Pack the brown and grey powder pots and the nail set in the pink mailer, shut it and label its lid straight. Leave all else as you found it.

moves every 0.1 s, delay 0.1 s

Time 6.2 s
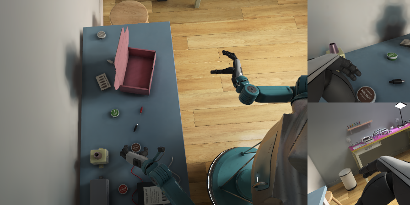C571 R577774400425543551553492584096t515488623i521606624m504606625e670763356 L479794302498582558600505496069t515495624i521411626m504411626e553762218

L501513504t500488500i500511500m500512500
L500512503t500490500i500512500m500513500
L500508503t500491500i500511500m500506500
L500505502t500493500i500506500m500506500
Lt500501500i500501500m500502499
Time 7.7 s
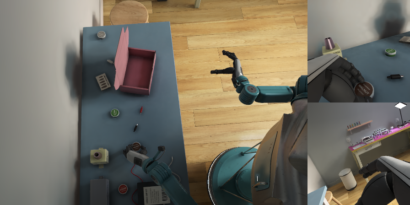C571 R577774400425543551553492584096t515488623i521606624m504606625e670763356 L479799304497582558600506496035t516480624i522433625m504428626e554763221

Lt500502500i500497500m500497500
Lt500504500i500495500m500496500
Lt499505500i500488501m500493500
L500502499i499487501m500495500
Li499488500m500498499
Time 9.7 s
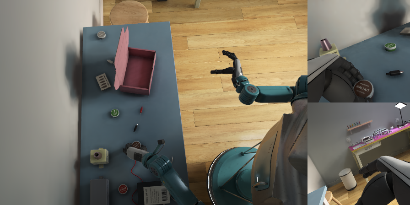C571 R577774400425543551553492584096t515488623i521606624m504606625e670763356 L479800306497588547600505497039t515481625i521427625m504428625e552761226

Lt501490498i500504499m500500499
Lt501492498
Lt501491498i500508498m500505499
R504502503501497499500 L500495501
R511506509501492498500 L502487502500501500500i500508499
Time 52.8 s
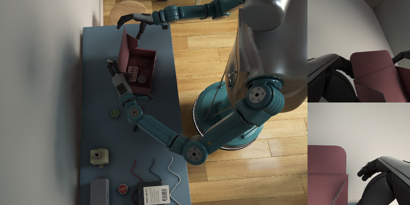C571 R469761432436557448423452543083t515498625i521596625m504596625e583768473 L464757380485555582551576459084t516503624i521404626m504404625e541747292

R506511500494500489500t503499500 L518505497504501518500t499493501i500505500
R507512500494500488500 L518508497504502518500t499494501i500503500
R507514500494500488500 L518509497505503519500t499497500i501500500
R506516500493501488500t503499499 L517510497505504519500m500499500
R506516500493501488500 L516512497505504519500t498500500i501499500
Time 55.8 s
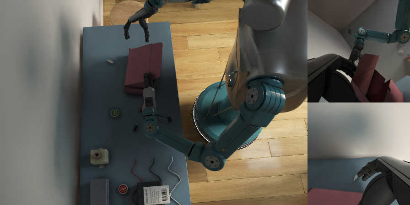C571 R480753421497579439408522532084t515497624i521596625m504596625e554748477 L495776373498558581514581443085t515503625i522401625m504404625e560759288

R505487449507490494500e469479466 L502499499498500489500i499506501e496493492
R505488452506490494500e472472473 L496489500498500489500
R504490460505492495500e477470481 L492481500498500487500
R503493471504494497500e483474487 L490478500498500485500
R501496485502497498500e491486493 L488477499498500484500
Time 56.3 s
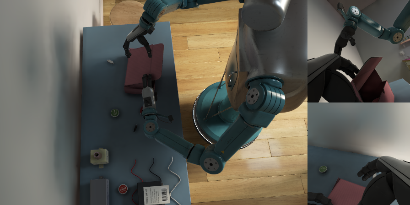C571 R484746393518586452406530517084t515497624i521596625m504596625e538735461 L497775372513560579534572440083t515503625i521406626m504404625e557755285

R500498495e497495498 L486478497498500484500
L486481496498500486500i499500500
L488486497497500489500i500498500
L487495502496499493500i500497500
L485503507494498496500
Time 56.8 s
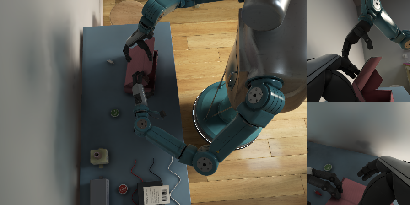C571 R485745389521586454406531515084t515497624i521596625m504596625e536731460 L491765371529558576551558437083t515503625i521406626m504404625e549747283

L482508511491497498500
L479510511489497499500
L475513511486496498500
L470517511484495497500
L469519509483495498500e474482522
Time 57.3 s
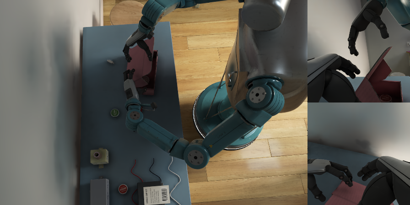C571 R484745389521586454406531515084t515497624i521596625m504596625e536731460 L481769375529569567558543431084t515503625i521404626m504404625e540743289

L470521506482495498500e476481523
L472521502482494498500e479483522
L475523500482494498500e482486522
L481524499483494498500e486488519
L488523498484494499500e490490515
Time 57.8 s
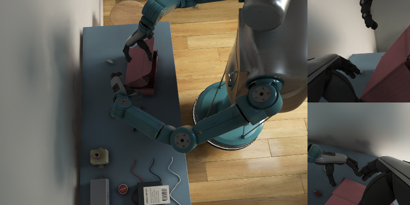C571 R484746389521586454406531515084t515497624i521596625m504596625e536731460 L467780377527584547565520427084t515503625i521404626m504404625e528734301

L494520497486495499500
L499515497489496499500
L501509499494498500500
hold
hold
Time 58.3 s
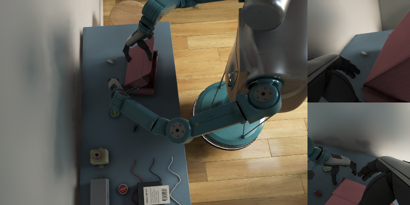C571 R484745389521586454406531515084t515497624i521596625m504596625e536731460 L462791375526593527572500430084t515503625i521404626m504404625e524731306

hold
R503507498500496500500t500496500i500504500m500504500e501500505 L504500500500499500500i500499500
R506514497500493500500t500490499i500506500m500510500e502500509 L508500499500498500500t500493501i500503501m500502500
R507516497500495500500i500506500e503503508 L510500498500497500500t500499500i500501500
R506514499i500506499 L510500498500497500500t500495500i500502500
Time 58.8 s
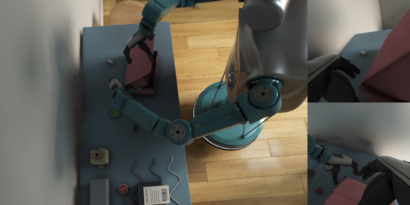C571 R486748388523586455406531510092t515493624i521600625m504600625e536731462 L464791375525593527573500431083t515502625i521403626m504404625e525731304

R502513500i500503499 L510500498500497500500t500487501i500508501m500505500
R498512500 L510500499500498500500t500501499i500499499m501500500
R498511500 L510500499t500504499i500499499m500499500
R501511500e505510498 L510500499501499499500
R505513500 L506500499
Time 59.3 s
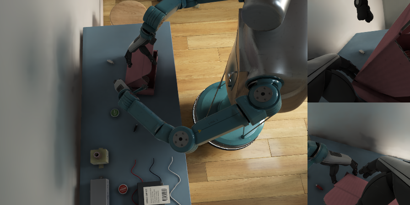C571 R487755388524586455405531509096t515487623i521605624m504606625e538734463 L469791374524593528576500435075t515497625i521407626m504407625e527731297

R509516499 L502500500500500500500
R512521499500500501500t499503501
R514524499501500503500t499505502 Li501502500
R515525500501500507500t499507503
R515525499501500511500t499509503 Li501503501
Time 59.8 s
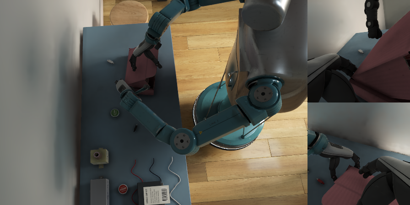C571 R492763387523587455405530509096t516482621i521606624m504606625e543741464 L471791374524593529576500435081t515500624i520404625m504406625e528731296

R514524499502500515500t499511504 Li501504501
R513523499502500519500t499513504
R511523500502500520500t500513504 Li501506501
R509524500502501520500t500512504
R507524500502501520500t499511503 Li502507501
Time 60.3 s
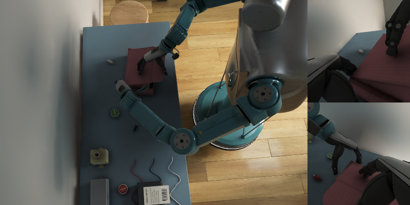C571 R499775387498591458400502509096t515486622i521606624m504606625e553752470 L470791374524593529576500436081t515500624i520402625m504406625e528731296

R506524500502500521500 Li502508501
R503521500502500521500t499511503e523515505
R501518500501500521500e521513503 Li502509502
R498515501501500521500 Li502510502
R496513501502500521500t500510503
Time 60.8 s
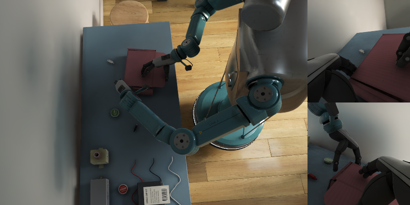C571 R501786387466586461406467509096t515488623i521606624m504606625e566761472 L470791374524593529577500436081t515500624i520402625m504406625e528730296

R491510501502501520500 Li503511501
R486506501502501516500 Li503512501
R482493502500501504500 Li503513501
R480480503499500490500e476486502 Li503514502
R480476502498500483500t500513503e468479503 Li503513502
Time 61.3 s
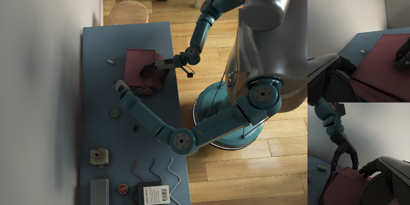C571 R497789387446576463417445508096t515486622i521606624m504606625e572765471 L469790374523593529577501436081t515500624i520403625m504406625e528730296

R481480502498500481500e468478501 Li503511501
R480484501498500480500t501507502
R479488502498500481500t501504501 Li501506500
R480492502499500483500t501504501 Li501504500
R482496502499500487500t501506501 Li501504500
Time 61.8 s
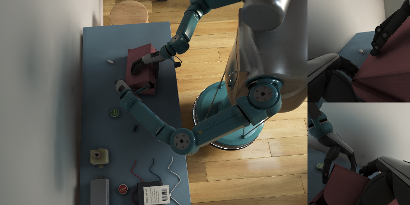C571 R488781388474588460403475509096t515490624i521606624m504607625e557754471 L470791374524593529577500436078t515500624i522410626m504406625e528730296

R487498501499501492500t501507502 Li501504501
R494499501500501498500
R505495500500501503500t501511503 Li502505501
R514490500500501505500t501513503
R520483499t501511503e503499505
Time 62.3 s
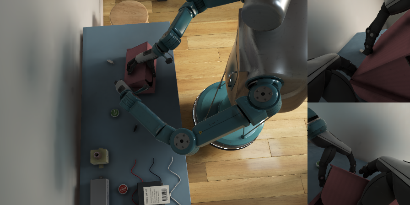C571 R486779388484590459401487509096t515486622i521606624m504607625e552751470 L470791374524593529577500436079t515500624i521407626m504406625e528730296

R521478498500500499500t501508502
R518475498500500492500t501504501 Li500501500
R514476498499500487500
R509480499499500486500t500500499 Li499499500
R505486500499500488500t500497499 Li499498500
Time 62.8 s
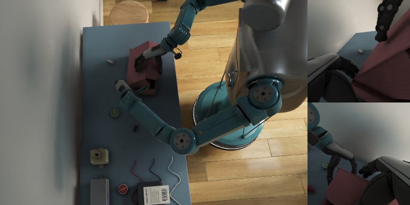C571 R496769387491590458401494510094t516497625i521606624m504606625e551748471 L471791374524593529576500435078t515500624i522410626m504406625e528730296

R502493500t499492498 Li499497500
R501498499500499497500t499492499 Li499497499
Rt499494499
R500499500500500500500
Li500499500
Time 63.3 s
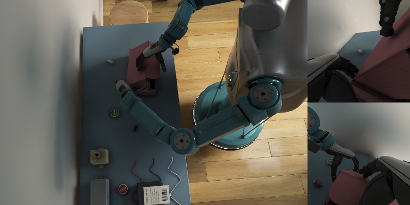C571 R497765387501591458401506509096t515489623i521606624m504606625e548746469 L471791374524593528576500435079t515500624i521407625m504406625e528731296

hold
R497501501500500497500
R492501502499500492500
R488501502499499487500
R485501503499499484500
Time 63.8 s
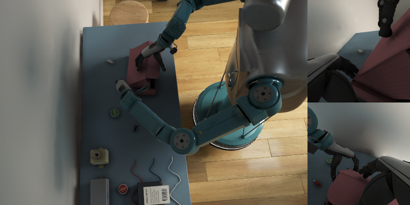C571 R496765387506590457401511509096t515488623i521606624m504606625e547745469 L471791374524593528576500435080t515500624i521406625m504406625e528730296

R483502503498499483500
R481506503499499485500
R484511502500500494500
R490517501501501507500
R495517501501500516500
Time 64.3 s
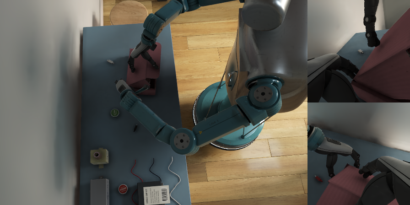C571 R488767389528585456407535507096t515487623i521606624m504606625e542740463 L471791374524593528576500435080t515500624i521406625m504406625e528730296

R497513501501500520500e513513513
R497508500501500520500e512511512
R497503500501500520500t499505501e512510510
R497500500502500520500t499506502
R497498500502500520500t499507502 Li501502500
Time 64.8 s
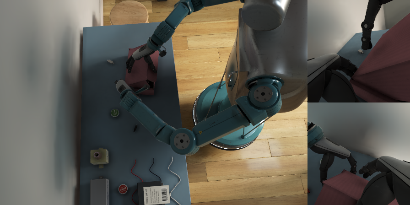C571 R485773389500591458400503507096t516484622i521606624m504606625e548746469 L470791374524593529576500435081t515500624i521404625m504406625e528731296

R497498501501500520500t499507502
R498498501501501520500t499508503 Li501503500
R500501500501501520500t499509503 Li501504501
R504504500502500521500
R506507500501500518500t500509503e519515503 Li501505501
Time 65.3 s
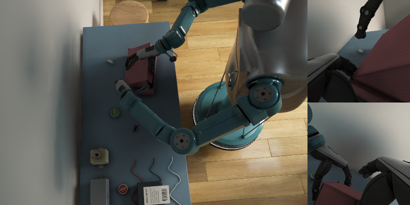C571 R484772389468586460405468507096t515485622i521606624m504606625e555753471 L470791374524593529576500435081t515500624i521403625m504406625e528731296

R506511499501501512500t499509502
R505512500501501508500t499508502 Li501506501
R504511499500500506500
R502508500500500504500
Li502506501
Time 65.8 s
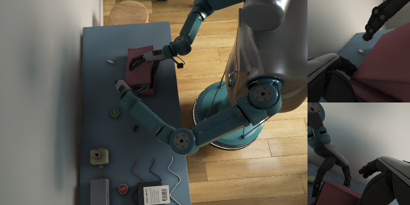C571 R486776389451578461414449506096t515490623i521606624m504606625e563759472 L470791374524593529576500435081t515500624i521404625m504406625e528731296

Rt500504501 Li502506501
hold
Rt500503501
Li501506501
hold
Rt500503500
hold
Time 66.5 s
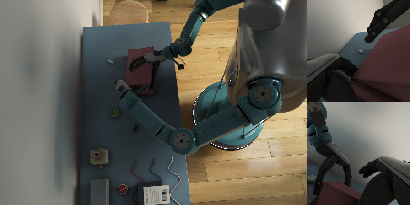C571 R487777389450578461415448506096t515488623i521606624m504606625e564760472 L470791374524593529576500436080t515500624i521406626m504406625e528730296

hold
R499500500t500506502i500499501m500499500 L501500499t500498500i501503500
R505502500499501496500t500506502i500490501m500493500 L496500496500500500500t500493500i500499500m500506500
R511503500499501493500i500484501m500488500 L491500491500499501500t500487500m500512500
R517503500500501495500t500504501m500488500 L492498483499497504500t500487500i500498500m500512500
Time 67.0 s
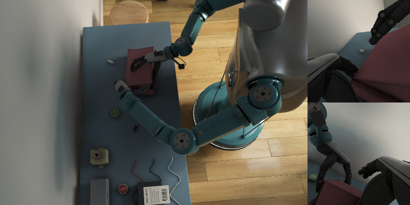C571 R489778389453579461413452507095t516491624i521600626m504603625e564760472 L469791373524593529577500436075t515497624i521406626m504408625e528731296

R521503499500500498500i500490499m500488500e507503503 L497497475498494506500t500495500m500510500
R516504498500500499500i500495500m500488500 L504496471498493507500t500496500
R507506499500500498500i500495500m500495500 L509495469499493507500t500492499i500506500m500502499
R503510499499500495500m500495500 L515495462498492509500t500499500i500501500m500501500
R503512500499500492500t500508501i500495500m500499500 L521494456498490510500t500499500i500506500
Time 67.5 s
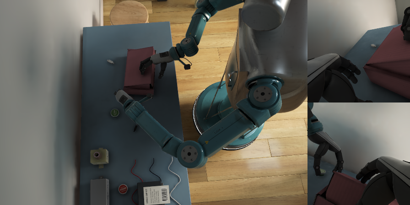C571 R496780388457581461410456507078t515494624i521586625m504588625e567761473 L469789359509596528583508445055t515484624i521408626m504420625e534728284

R502513500499500490500m500498500 L526493454498490511500i500509500
R501512500500500490500 L527493454498490512500t500501500i500510499
R499510500500500492500 L526494454497490512500t500498500i500501500m500501500
R498508500500500495500t500504500i500497500m500496500 L526495454497489512500t501483498i499506500m500506499
R499506500t500505500i500497500m500496500 L526495453498489512500t500501500i500503500m500500499
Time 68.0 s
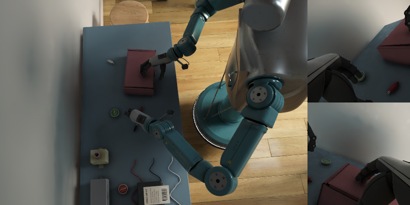C571 R497786388469586460405470507068t515502625i521581625m505587625e566760472 L482785334484596523588525460051t515485624i521416625m504421625e556725263

R500505500t500506500i500497500m499495500 L526496453498489512500t500496500i500506500m500501500
Rt500507500i500497500m499494500 L526497454498490512500t499509501i500502500m500497501
R500502500t500507500i500497500 L526498455498490512500
R500494500t500508500i500497500 L526498456498490513500
R501485500t500508499m500494500 L526498456498490513500m500499500
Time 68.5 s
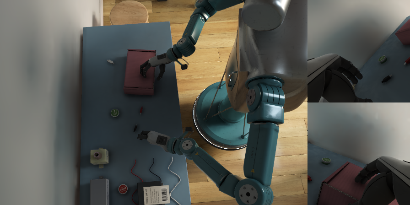C571 R496787388470587460405470507055t516511625i521577625m504585625e566761472 L495783308459590514587543477048t515484624i521421626m504421626e577713252

R500479499t500497499i500508500m500502500e491493502 L526497455498489513500
R500480499 L526498454498489513500
R499487500 L526499454498489514500
L526499453498488514500
L525501453498488513500
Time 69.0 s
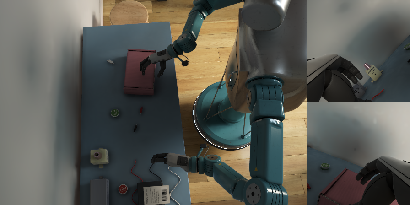C571 R497779388470587460405471507059t515510624i521584625m504584625e562758472 L508781284436577501577563491049t515485624i521421626m504420626e580699250

L525504453498489512500
R500500500 L524508454498489512500
L523510456497489512500
L519512464498491510500
L514511474498493507500
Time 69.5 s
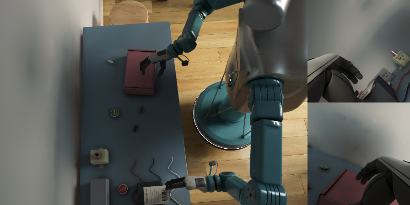C571 R497779388470587460405471507060t515509624i521584625m504584625e562758472 L519783262423563487563578501049t515485624i521421626m504420626e582704250

L507508486499495504500
L502503495
hold
L500500500
hold
L495500500t500495500i500505500m500506500
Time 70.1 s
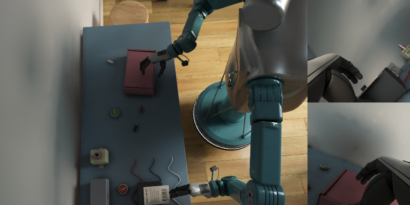C571 R497779388470587460405471507060t515509624i521584625m504584625e562758472 L523786254420557480557582504049t515485624i521421626m504420626e583710250

L486499499
L479498498t500495500i500505500
L478499498t500496500i500506500m500506500
L481499499t500496500i500506500m500506500
L487499499t500496500i500506500m500506500
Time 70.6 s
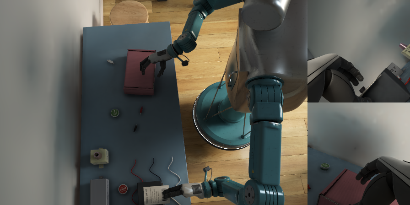C571 R497779388470587460405471507060t515509624i521584625m504584625e562758472 L514785253420557480557582504037t515480625i521428626m504428626e583710250

L493499499t500496500i500506500m500506500
L497500500t500495500i500506500m500506500
Lt500495500i500506500m500506500
Lt500495500i500506500m500506500
Lt500495500i500506500m500506500
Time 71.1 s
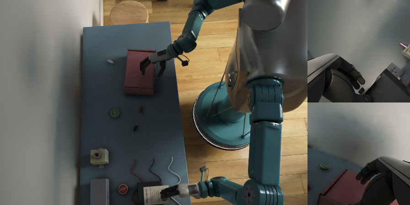C571 R497779388470587460405471507060t515509624i521584625m504584625e562758472 L512785253420557480557582504021t515473625i521437626m504437626e582711250

Lt500495500i500506500m500506500
Lt500495500i500506500m500506500
Lt500495500i500507500m500506500
Lt500494500i500507500m500506500
Lt500494499m500504499
